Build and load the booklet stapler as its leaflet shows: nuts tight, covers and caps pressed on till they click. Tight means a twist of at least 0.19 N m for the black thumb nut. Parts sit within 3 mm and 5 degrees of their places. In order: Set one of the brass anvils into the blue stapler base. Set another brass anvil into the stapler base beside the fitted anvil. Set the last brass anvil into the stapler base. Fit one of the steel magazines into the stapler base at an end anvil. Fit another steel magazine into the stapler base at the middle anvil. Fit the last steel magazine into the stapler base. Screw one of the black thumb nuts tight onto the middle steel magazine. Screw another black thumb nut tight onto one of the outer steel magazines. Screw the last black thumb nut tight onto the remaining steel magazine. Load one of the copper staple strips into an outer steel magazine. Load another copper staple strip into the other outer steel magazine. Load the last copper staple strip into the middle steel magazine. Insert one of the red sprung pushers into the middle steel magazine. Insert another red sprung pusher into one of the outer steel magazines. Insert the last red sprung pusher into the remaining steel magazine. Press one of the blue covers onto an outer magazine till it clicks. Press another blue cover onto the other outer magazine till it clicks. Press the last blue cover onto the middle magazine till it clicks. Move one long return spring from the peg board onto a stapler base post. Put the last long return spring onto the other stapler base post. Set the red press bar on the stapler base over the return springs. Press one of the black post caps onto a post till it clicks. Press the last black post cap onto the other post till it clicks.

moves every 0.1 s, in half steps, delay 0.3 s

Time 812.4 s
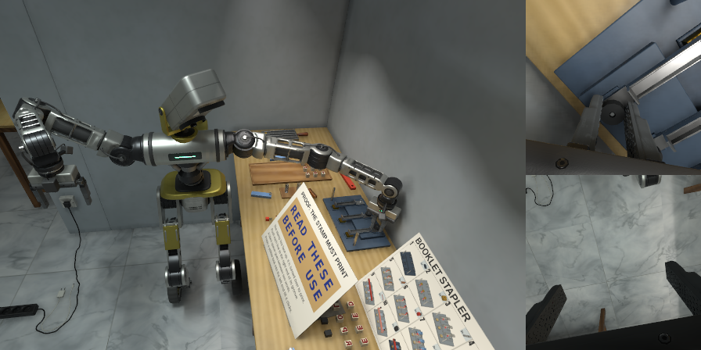C538 R361672428500600500599500515110e320627487 L625739472500600500423500564025e564678509

L500502503500602500500
L500502503500602500500
L502502504501592499500
L500502503500574500500
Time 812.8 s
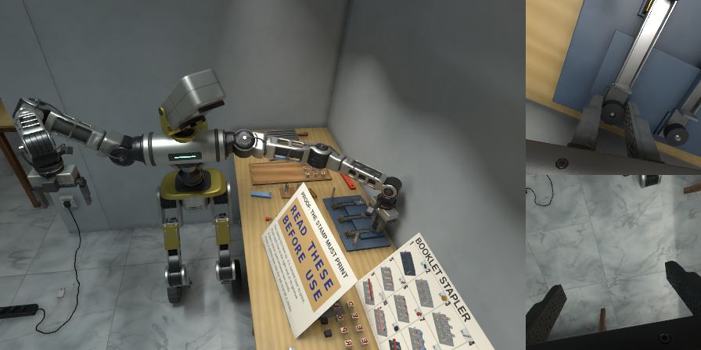C538 R361672428500600500599500515110e320627487 L625739473500600500474500597025e564678510

L501502501500544500500
hold
hold
hold
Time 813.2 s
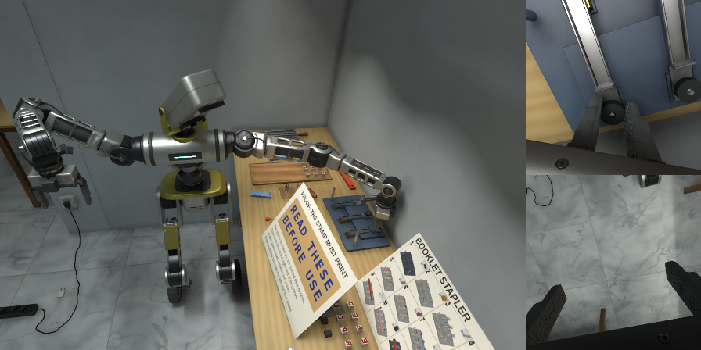C538 R361672428500600500599500515110e320627487 L625739473500600500541500591025e564678511

L500502500500500500510
L500502500500500500506
hold
hold
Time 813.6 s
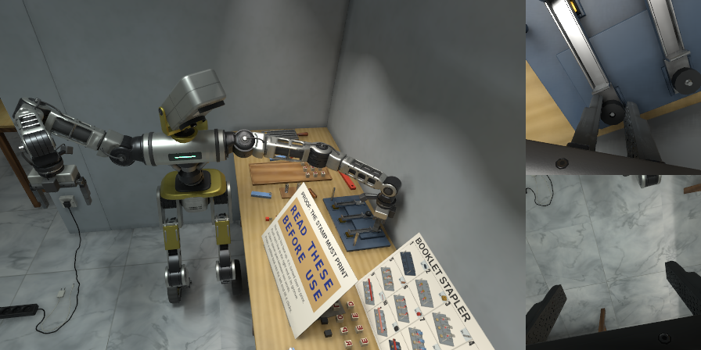C538 R361672428500600500599500515110e320627487 L625739473500600500547500588025e564678511

L503494500500482500500
L507484498500454500500
L506482497500428500500
L503486497500410500500
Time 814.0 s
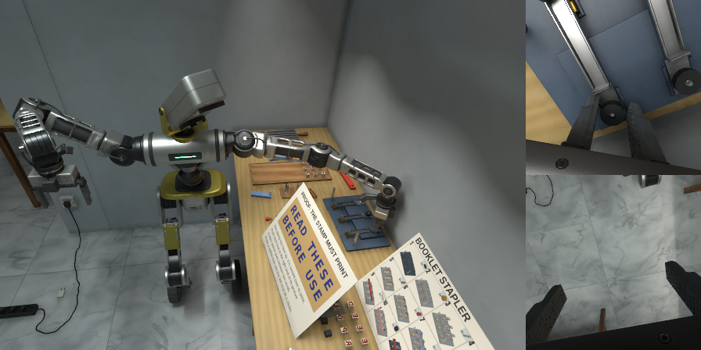C538 R361672428500600500599500515110e320627487 L625740473500600500546500589031e564678511

L500494500500402500500
L500502500500400500500
L501510501500406500500
L500516500500416500500
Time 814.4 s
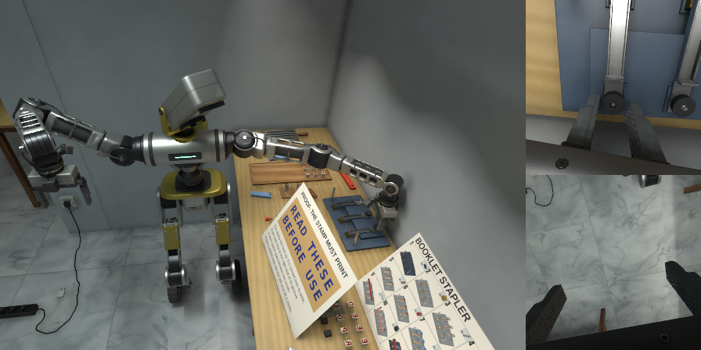C538 R361672428500600500599500515110e320627487 L626736473500600500489500599031e564678509

L500514500500442500493
L500508500499474499500
L500502500499494499493
hold
